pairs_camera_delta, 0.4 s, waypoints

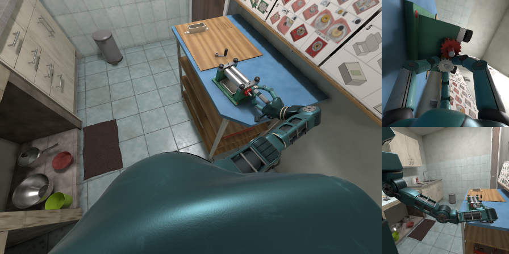R 308 -174 672, -51 -76 41, 24 -58 -78, 29, tips 0 -22 153, 20 12 152, -21 12 152. Base. Camera 589, 0 -47 -88

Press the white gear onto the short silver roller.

position x=+1 y=+1 z=-1 rotation rx=+0.0 ry=+0.0 rz=+0.1 grip=+6 thumb thumb_x=+0 thumb_y=-3 thumb_z=-1 index index_x=+3 index_y=+2 index_z=+0 middle middle_x=-3 middle_y=+2 middle_z=+0 | base forward=+0 left=+0 turn_left=+0.0
